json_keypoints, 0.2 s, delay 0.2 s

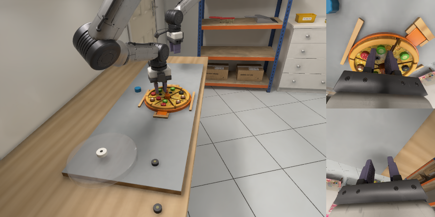R 208 -341 127, -1 0 -100, 64 -77 0, 35. L 201 -8 51, 0 0 -100, -87 -49 0, 26. Base. Camera -70 800 495, 26 -80 -54, -96 -27 -6
{"right": {"points": [208.3, -341.4, 246.8, 189.9, -320.2, 126.9, 225.4, -362.4, 126.6]}, "left": {"points": [200.4, -7.3, 171.4, 180.8, -18.8, 51.4, 220.7, 3.3, 51.4]}, "base": [0.0, 0.0, 0.000]}

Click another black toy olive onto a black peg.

{"right": {"points": [208.3, -341.2, 246.4, 190.0, -320.0, 126.5, 225.4, -362.2, 126.3]}, "left": {"points": [188.1, 39.9, 212.1, 165.3, 26.8, 91.9, 211.8, 53.6, 92.2]}, "base": [0.0, 0.1, 0.000]}
